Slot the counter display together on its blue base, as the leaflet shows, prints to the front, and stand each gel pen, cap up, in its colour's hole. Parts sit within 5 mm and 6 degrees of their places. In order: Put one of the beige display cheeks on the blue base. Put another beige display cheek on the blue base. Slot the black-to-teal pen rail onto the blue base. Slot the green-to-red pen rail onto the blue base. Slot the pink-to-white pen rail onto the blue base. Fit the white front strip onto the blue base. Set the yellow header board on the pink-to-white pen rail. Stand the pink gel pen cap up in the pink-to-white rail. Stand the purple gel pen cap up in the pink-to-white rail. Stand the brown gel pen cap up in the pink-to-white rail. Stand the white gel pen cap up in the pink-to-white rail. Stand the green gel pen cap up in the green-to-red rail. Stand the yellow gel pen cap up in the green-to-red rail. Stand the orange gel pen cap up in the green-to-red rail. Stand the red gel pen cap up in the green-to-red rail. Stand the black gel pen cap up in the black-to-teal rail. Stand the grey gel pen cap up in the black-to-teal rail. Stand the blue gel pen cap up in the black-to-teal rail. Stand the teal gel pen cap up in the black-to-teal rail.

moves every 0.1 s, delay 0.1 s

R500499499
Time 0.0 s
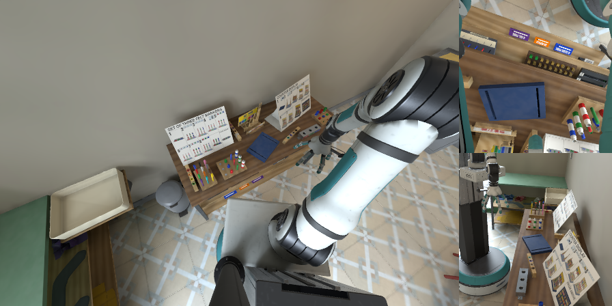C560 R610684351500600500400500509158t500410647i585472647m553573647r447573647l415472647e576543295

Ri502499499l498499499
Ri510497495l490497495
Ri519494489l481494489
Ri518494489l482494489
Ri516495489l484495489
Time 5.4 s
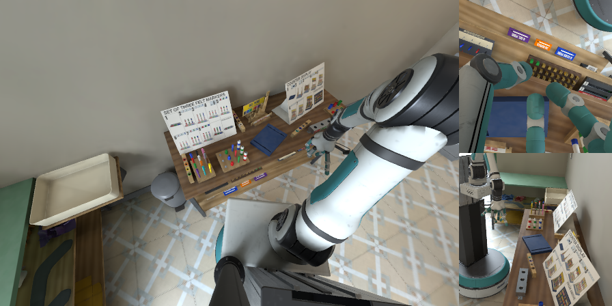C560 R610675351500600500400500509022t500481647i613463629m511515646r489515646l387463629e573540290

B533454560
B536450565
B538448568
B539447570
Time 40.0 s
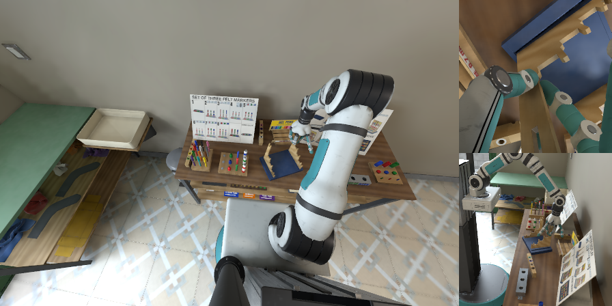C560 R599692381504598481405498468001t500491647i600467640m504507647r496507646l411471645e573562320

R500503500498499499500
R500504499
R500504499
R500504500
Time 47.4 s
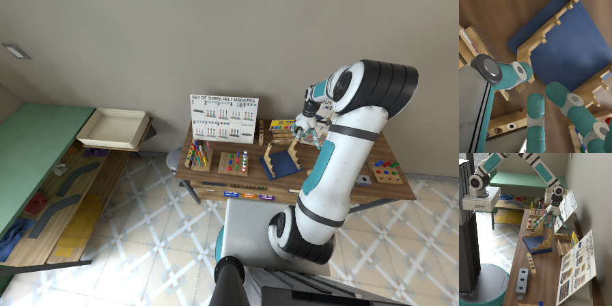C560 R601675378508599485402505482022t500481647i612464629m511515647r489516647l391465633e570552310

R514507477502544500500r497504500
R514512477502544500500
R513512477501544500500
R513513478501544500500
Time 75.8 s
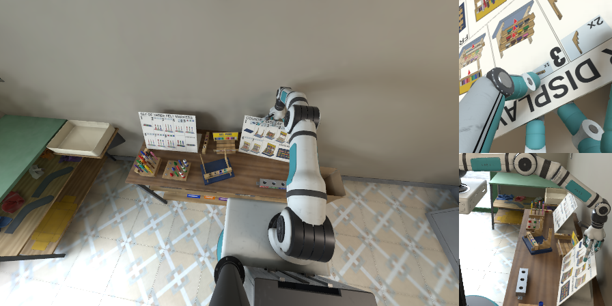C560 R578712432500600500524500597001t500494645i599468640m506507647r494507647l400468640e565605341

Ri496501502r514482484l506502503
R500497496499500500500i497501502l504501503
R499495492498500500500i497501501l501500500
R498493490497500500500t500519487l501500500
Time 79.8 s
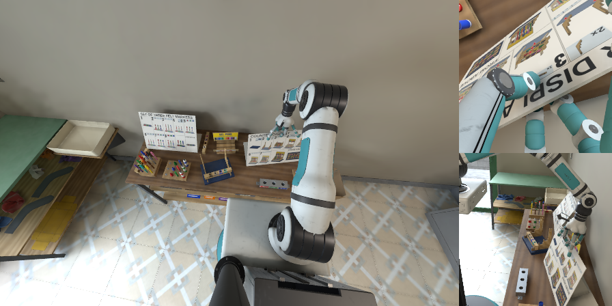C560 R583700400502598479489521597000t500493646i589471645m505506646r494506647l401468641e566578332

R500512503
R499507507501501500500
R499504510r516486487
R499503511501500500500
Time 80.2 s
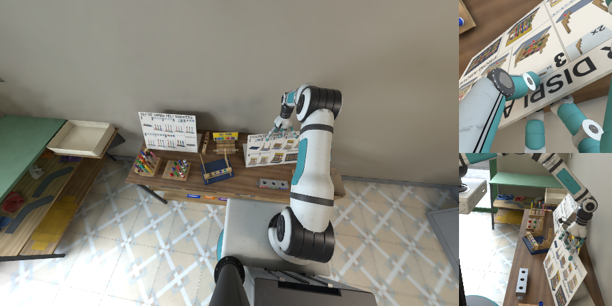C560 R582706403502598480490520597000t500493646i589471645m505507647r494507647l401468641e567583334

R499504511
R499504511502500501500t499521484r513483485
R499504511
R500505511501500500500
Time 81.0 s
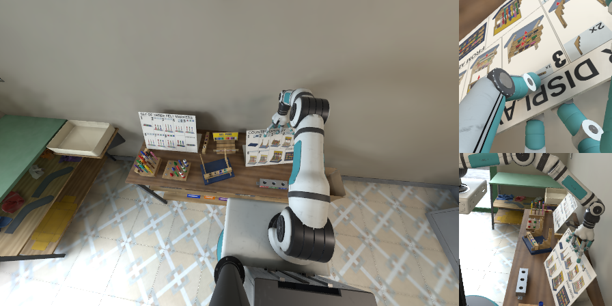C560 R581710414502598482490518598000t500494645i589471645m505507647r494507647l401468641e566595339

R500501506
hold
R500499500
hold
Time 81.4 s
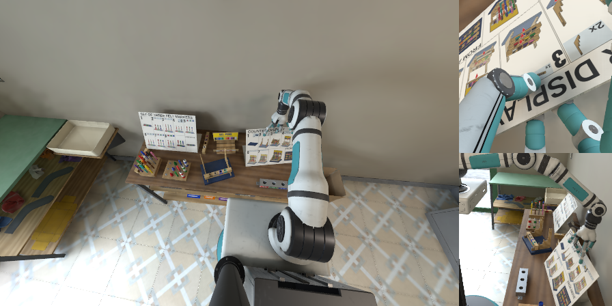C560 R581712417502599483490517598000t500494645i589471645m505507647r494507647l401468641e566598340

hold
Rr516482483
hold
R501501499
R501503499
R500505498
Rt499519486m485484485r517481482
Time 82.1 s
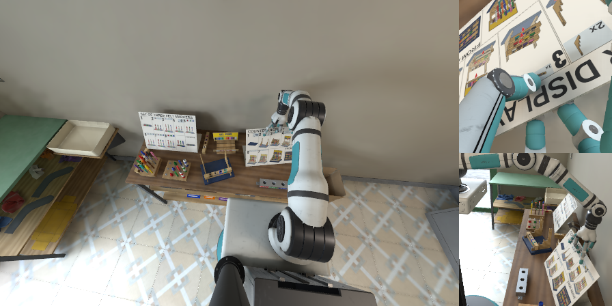C560 R581712417502599483490517598000t500495645i589471645m505508647r494508647l401468641e566599340

R501498499
R501499498
hold
Rt499518487
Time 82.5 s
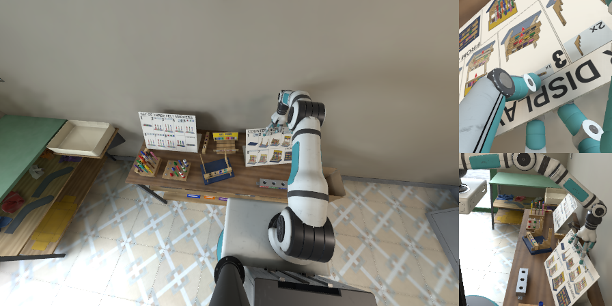C560 R581712417502599483490517598000t500495645i589471645m505508647r495508647l401468641e566599340

R500499498
hold
Rt499516489m486485487r516482483
R501499498501500500500t500508496m494493495r508492494
R501497499502501500500t500499500m500501500r500500501
R501497500r500501500
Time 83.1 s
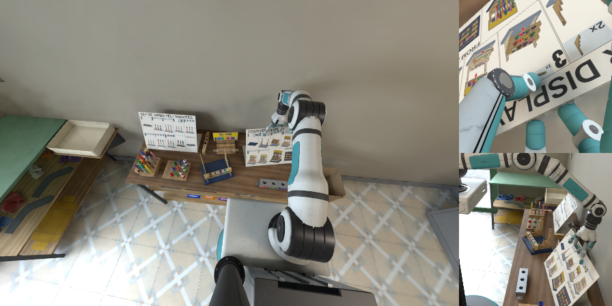C560 R581712417502599484490516598001t500494645i589471645m506508647r494508647l401468641e566599340

Rm500500499r500500499
R501495501t500500499m500500499r500500498
R500491503t500499499m500501499r499501499
R500486506t500494499i504499498m502504499r497503499l498499498
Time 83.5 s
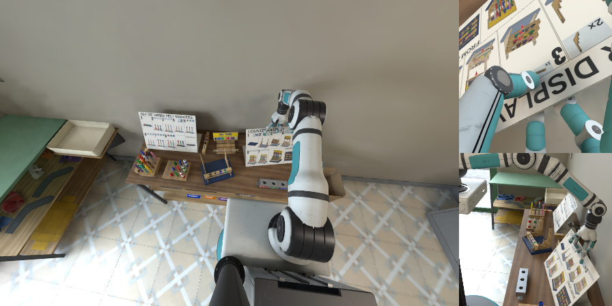C560 R581711418502599485490515598006t500492645i589471645m507510648r493510647l401468641e566598340

R500483508t500489501i514496492m504506499r495506499l494498495
R500484508t500487502i516495491m506508500r494508500l491497493
R499487506i513496492m505506500l491498493
R500492503t500495501i511496492l488496490
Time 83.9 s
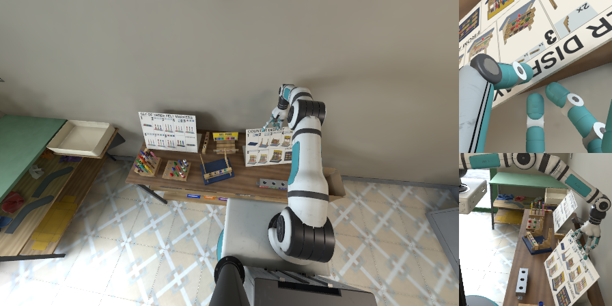C560 R581705422502599485490515598024t500481646i602467638m511516647r488516646l398466638e566598340

R501496500i508497493l492498493
Rt500499500l493498494
Ri503499497l496499496
Ri504499496
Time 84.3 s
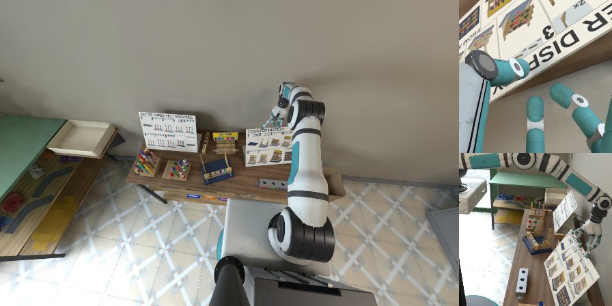C560 R581703422502599485490515598030t500477647i609464632m513519647r486519647l389464631e565599340

R500495498i504499496
R500490497l497499497
R499483490i504499496l498499497
R499476480
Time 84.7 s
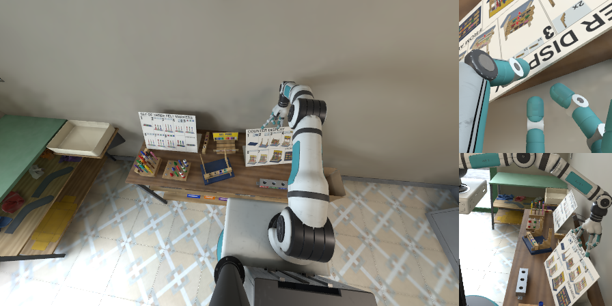C560 R581701422502599485490515598030t500477647i610464632m513519647r486519647l390464632e565597339

R498469470l497499497
R497464462l498499498
R497462458
R497462458l496499496
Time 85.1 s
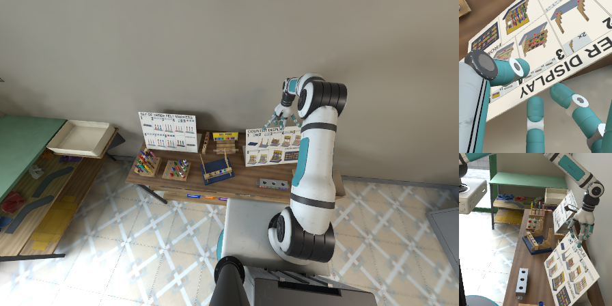C560 R579687408502599486490515598030t500477647i611464631m514519647r486519647l390464632e564576332

R497462458
R497461458
R497461458
R497462458
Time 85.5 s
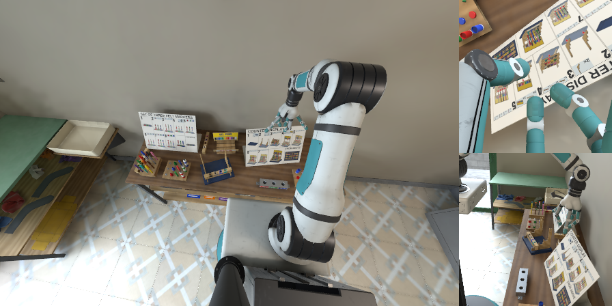C560 R578673392502599486490514599030t500477647i611464631m514519647r486519647l389464631e563556316

R497466463
R498471469
R499479477
R500487485
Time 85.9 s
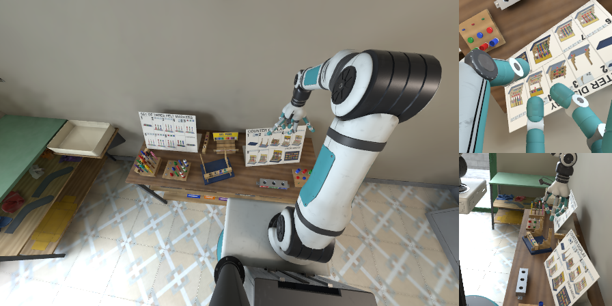C560 R577657376502599486490514598030t500477647i611464631m514519647r486519647l389464631e560543300

R500493492
hold
hold
hold
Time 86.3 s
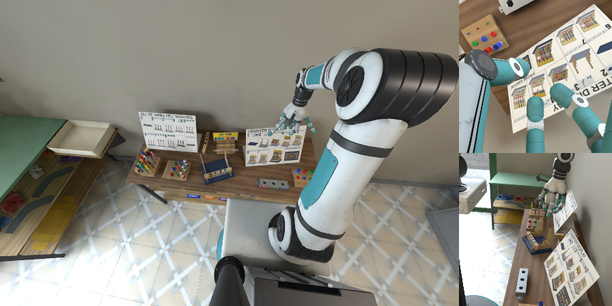C560 R576655373502599485490515598030t500477647i611464631m514519647r486519647l389464631e560540296

R501501499
R501504499e500505500
R501509499e500511500
R501514498e500516499
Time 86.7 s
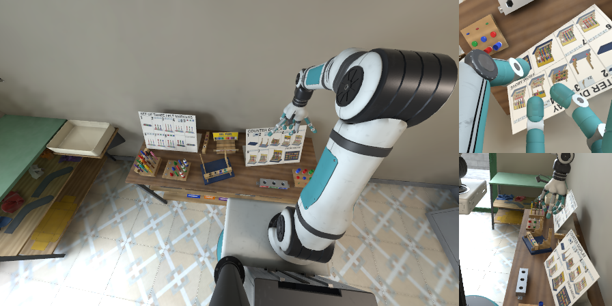C560 R576655373502599485490515598030t500477647i611464631m514519647r486519647l389464631e560540296

R501518498e500519500
R501522499e501521501
R501526499e501522503
R500524499e501521502
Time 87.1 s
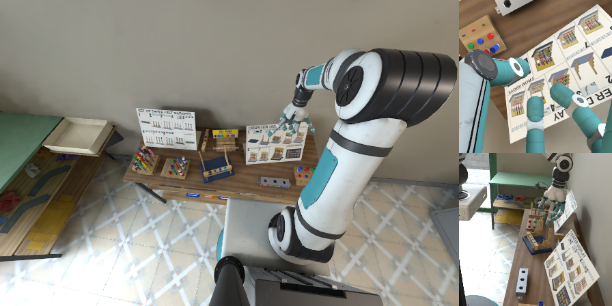C560 R576655373502599485490515598030t500477647i611464631m514519647r486519647l389464631e560540297

R500520498e500520500
R501518498e500520500
R501518499e500520500
R501519499e500520500
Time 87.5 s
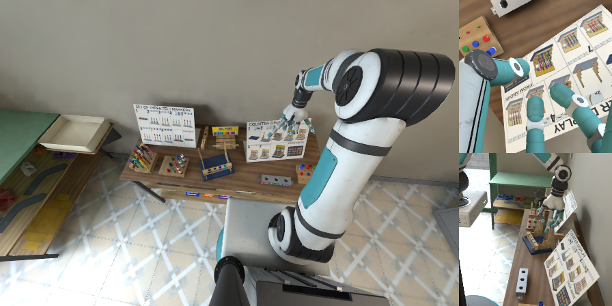C560 R576656373502599485490515598030t500477647i611464631m514519647r486519647l389464631e560540297

R500519499e500520500
R501519499e500520500
R501518499e500520500
R501520498e500520500
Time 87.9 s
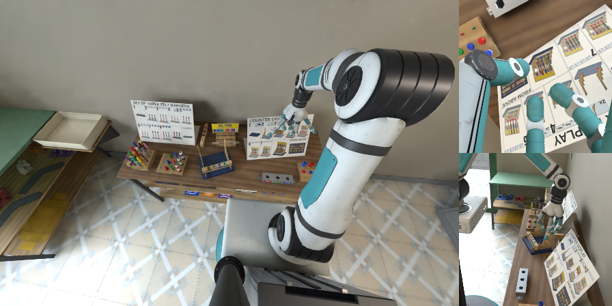C560 R576656373502599485490515598030t500477647i611464631m514519647r486519647l389464631e560541297

R500519498e500520500
R500519499e500520500
R501518499e500520500
R501519499e500520500
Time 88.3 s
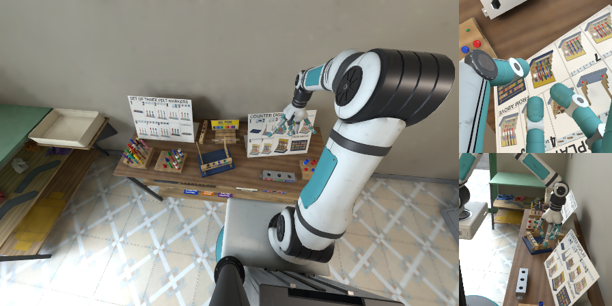C560 R576656373502599485490515598030t500477647i611464631m514519647r486519647l389464631e560540297

R501519499e500520500
R500519499e500520500
R500519499e500520500
R501519499e500520500
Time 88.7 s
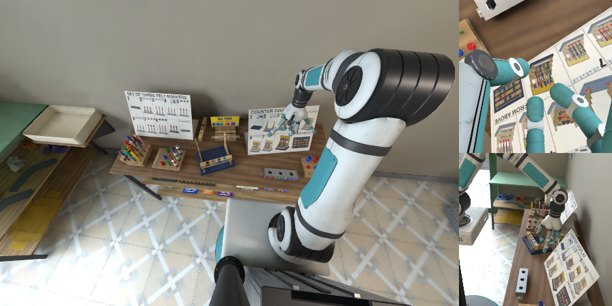C560 R576656373502599485490515598030t500477647i611464631m514519647r486519647l389464631e560541297

R501519499e500520500
R501519499e500520500
R501519498e500520500
R501516498e500519498
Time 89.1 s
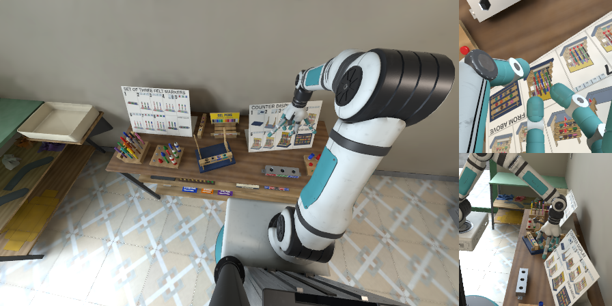C560 R576656373502599485490515598030t500477647i611464631m514519647r486519647l389464631e560540297

R500511499e500517497
R500505499e500510498
hold
hold
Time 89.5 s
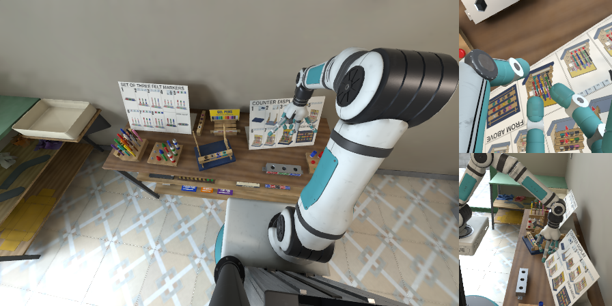C560 R576654373502599485490515598030t500477647i611464631m514519647r486519647l389464631e560540296

hold
hold
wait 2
B500503500
B500508500
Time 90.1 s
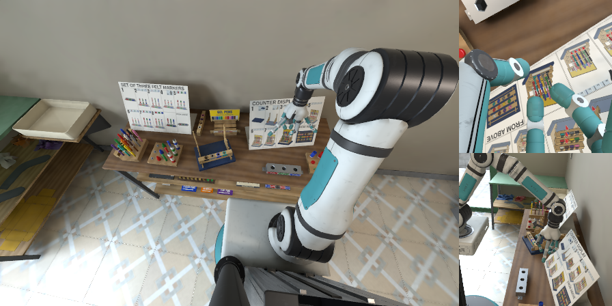C560 R576654373502599485490515598030t500477647i611464631m514519647r486519647l389464631e560540296

B500513500
B500518500
B500522500
B500526500
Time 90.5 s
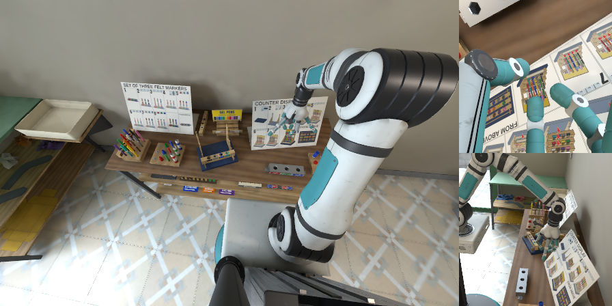C560 R576655373501599485490515598030t500477647i611464631m514519647r486519647l389464631e559540296

B500530500
B500535500
B500539500
B500543500
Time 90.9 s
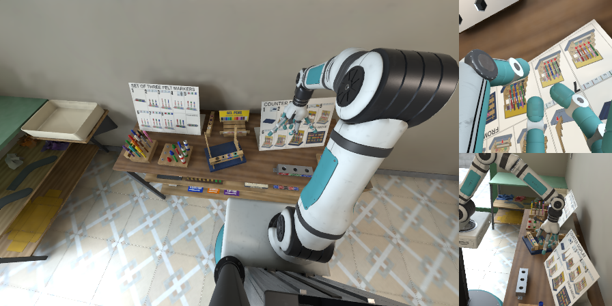C560 R576655373501599485490515598030t500477647i611464631m514519647r486519647l389464631e559540296

B500546500
B500550500
B500553500
B500556500
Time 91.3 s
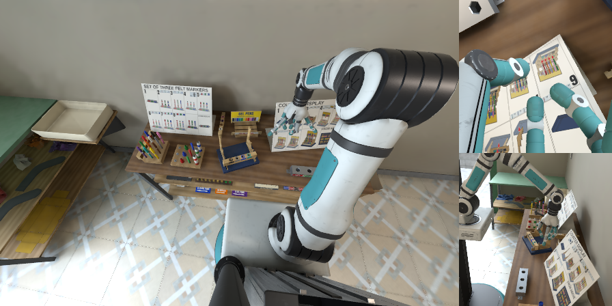C560 R576655373502599485490515598030t500477647i611464631m514519647r486519647l389464631e556540296

B500559500
B500561500
B500564500
B500566500
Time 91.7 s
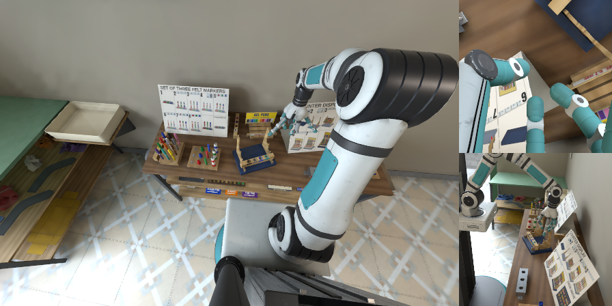C560 R576655373502599485490515598030t500477647i611464631m514519647r486519647l389464631e560540296

B500568500
B500569500
B500570500
B500571501
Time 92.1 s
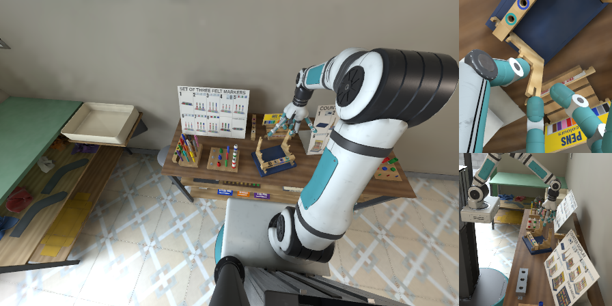C560 R576655373502599485490515598030t500477647i611464631m514519647r486519647l389464631e556540297

B500572501
B500572500
B500572500
B500572500
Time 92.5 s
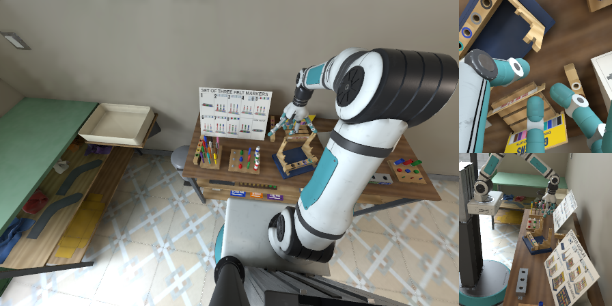C560 R576655373502599485490515598030t500477647i611464631m514519647r486519647l389464631e560540296

B500571500
B500570500
B500569500
B500567500
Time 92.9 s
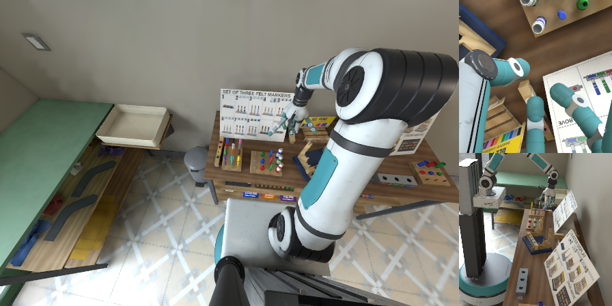C560 R576655373502599485490515598030t500477647i611464631m514519647r486519647l389464631e560540296

B500565500
B500564500
B500562500
B500559500
